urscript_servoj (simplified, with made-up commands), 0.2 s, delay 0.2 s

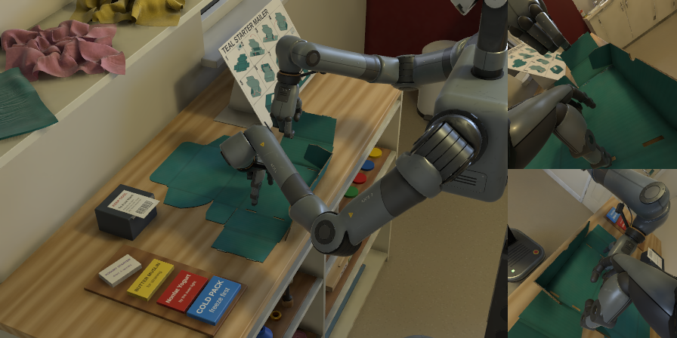R joints 46 33 -33 101 68 -99 -33, 552 -87 155, 0 -31 -95, 1 95 -31, 20, tips 18 20 107, 26 69 109, 6 44 75, -13 40 66. L joints 34 25 -29 89 66 -80 -45, 579 63 43, -1 0 -100, -12 99 1, 59, tips 16 8 122, 28 -91 127, 6 -44 75, -13 -40 67. Torso joints 736. Base. Camera -136 1408 1248, 38 -70 -60, -89 -45 -5
right: servoj([0.7992, 0.5686, -0.5719, 1.7686, 1.1910, -1.7348, -0.5745])
right: rq_move(202)
right: set_thumb([0.018, 0.020, 0.107])
right: set_index([0.026, 0.069, 0.109])
right: set_middle([0.006, 0.044, 0.075])
right: set_ring([-0.013, 0.040, 0.066])
left: servoj([0.5979, 0.4419, -0.5002, 1.5544, 1.1510, -1.3909, -0.7874])
left: rq_move(97)
left: set_thumb([0.016, 0.008, 0.122])
left: set_index([0.028, -0.091, 0.127])
left: set_middle([0.006, -0.044, 0.075])
left: set_ring([-0.013, -0.040, 0.067])
set_torso([0.736])
set_base([0.000, 0.000, 0.0000])

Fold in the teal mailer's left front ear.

right: servoj([0.7080, 0.5563, -0.4555, 1.8218, 1.2393, -1.6260, -0.5478])
right: rq_move(143)
right: set_thumb([0.017, 0.005, 0.121])
right: set_index([0.027, 0.088, 0.123])
right: set_middle([0.006, 0.044, 0.074])
right: set_ring([-0.013, 0.040, 0.067])
left: servoj([0.3469, 0.5516, -0.2540, 1.9454, 1.3352, -1.4294, -0.7224])
left: rq_move(90)
left: set_thumb([0.017, 0.007, 0.124])
left: set_index([0.029, -0.099, 0.125])
set_base([0.000, 0.000, 0.0008])
